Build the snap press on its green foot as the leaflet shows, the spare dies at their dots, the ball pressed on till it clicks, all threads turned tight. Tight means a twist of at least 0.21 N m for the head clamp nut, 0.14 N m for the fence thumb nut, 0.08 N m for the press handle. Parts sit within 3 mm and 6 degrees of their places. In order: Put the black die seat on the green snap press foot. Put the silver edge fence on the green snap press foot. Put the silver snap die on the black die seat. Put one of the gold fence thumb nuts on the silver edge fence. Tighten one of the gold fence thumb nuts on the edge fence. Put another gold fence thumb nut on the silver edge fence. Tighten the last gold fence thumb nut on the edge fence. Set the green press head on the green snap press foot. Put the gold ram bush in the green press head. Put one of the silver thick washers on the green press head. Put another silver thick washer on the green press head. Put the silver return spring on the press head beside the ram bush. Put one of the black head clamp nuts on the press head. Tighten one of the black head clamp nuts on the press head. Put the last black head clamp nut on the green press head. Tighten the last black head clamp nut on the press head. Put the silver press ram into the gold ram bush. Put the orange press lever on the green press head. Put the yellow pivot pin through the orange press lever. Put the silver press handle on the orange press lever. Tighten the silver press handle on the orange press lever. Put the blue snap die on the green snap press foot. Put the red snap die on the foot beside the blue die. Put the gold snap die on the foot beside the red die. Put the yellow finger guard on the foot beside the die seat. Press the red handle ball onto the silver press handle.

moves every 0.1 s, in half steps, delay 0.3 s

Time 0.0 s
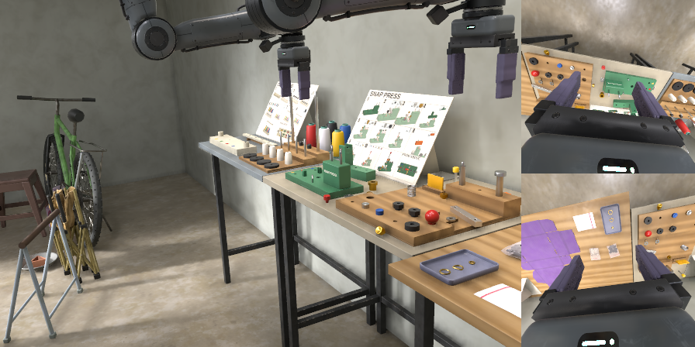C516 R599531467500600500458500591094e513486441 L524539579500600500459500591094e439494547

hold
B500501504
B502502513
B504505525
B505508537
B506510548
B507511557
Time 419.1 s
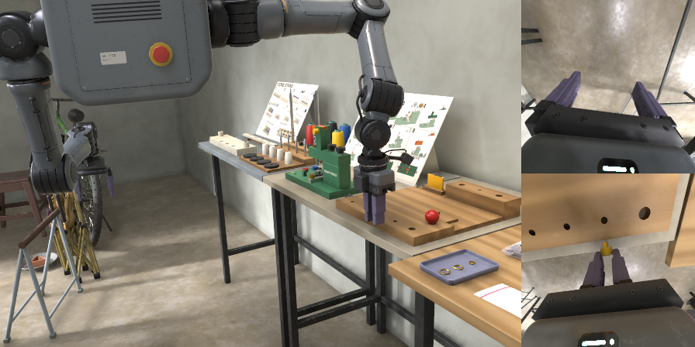C516 R563607524503600503540502408018e571490578 L357616629500600500402500481094e368571540

R462498615526560501500
R462500610529560504500
R460498605530560507500
R457496597531560509500
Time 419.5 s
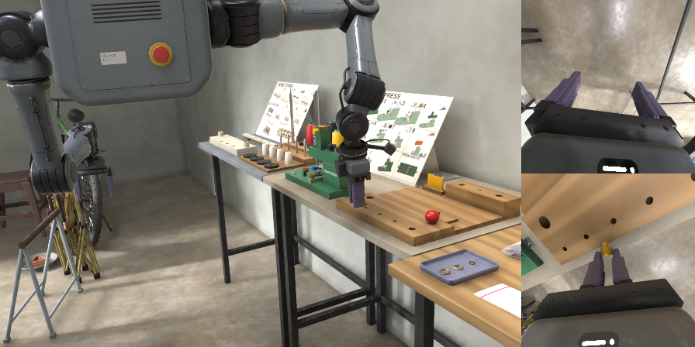C516 R556605548508598518500518402018e567485587 L357616629500600500402500481094e368571540

R454494593532558512500
R453492591533556515500e524502445
R452492588532556516500e533514421
R447492584533554519500e531540415
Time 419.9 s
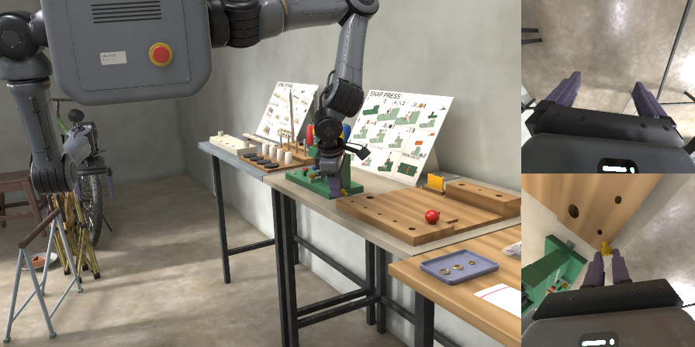C516 R546604571514592536455538419018e568483584 L357616629500600500402500481094e368571540

R445490585536552523500e526566417
R446488588537550525500e515580421
R448488593536548527500e501596433
R455488601537548530500
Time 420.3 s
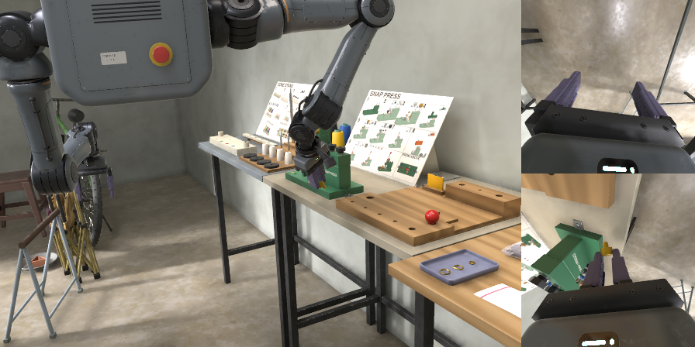C516 R534602590520584551422545457018e574491566 L357616629500600500402500481094e368571540

R466490607539546530500
R478490613538542532500
R488490620536538531500
R502492623535534531500
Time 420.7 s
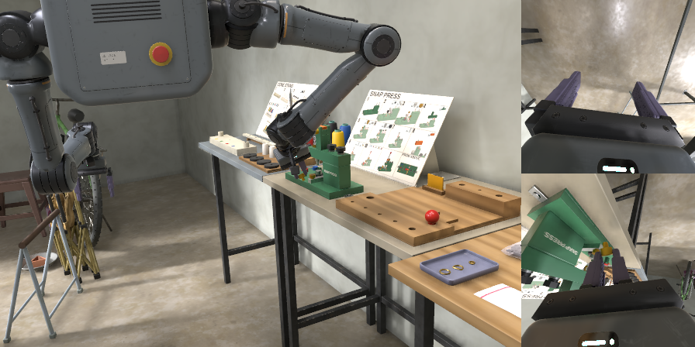C516 R524600613524572565405531502018e573513554 L357616629500600500402500481094e368571540

R508496620529528528500
R511506608519516517500e485528515
R510516590e485526513
R508526556
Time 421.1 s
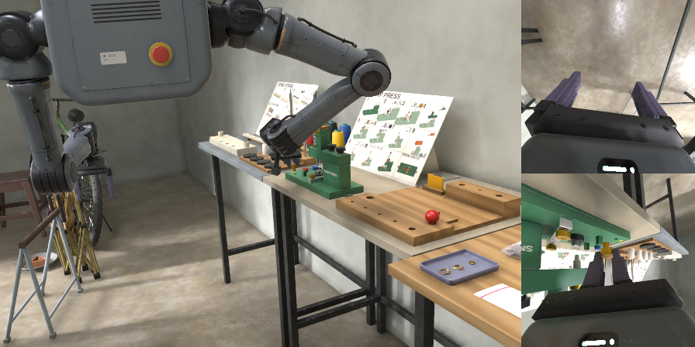C516 R524598640528559575406503533018e567525555 L357616629500600500402500481094e368571540

R505532524
R502524505
R500512500
R501506498499500502500
